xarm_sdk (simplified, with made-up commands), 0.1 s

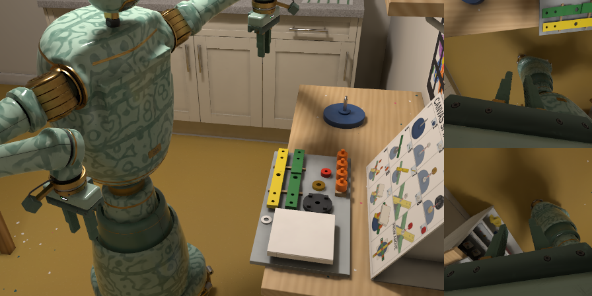R 313 -419 171, 0 0 -100, -100 -9 0, 40. L 360 304 299, 0 0 -100, 0 -100 0, 22. Base. Camera 966 -857 870, -45 68 -57, 85 53 -5
right.set_servo_cartesian([313.3, -418.8, 171.0, 179.8, 0.1, -84.9])
right.set_gripper_position(306)
left.set_servo_cartesian([360.0, 304.0, 298.6, 179.9, 0.1, 0.1])
left.set_gripper_position(172)
base.move(0.0, 0.0, 0.0)

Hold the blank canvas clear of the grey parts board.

right.set_servo_cartesian([313.4, -418.7, 171.2, 179.9, 0.1, -84.8])
left.set_servo_cartesian([363.1, 304.0, 298.2, 180.6, -0.5, -1.4])
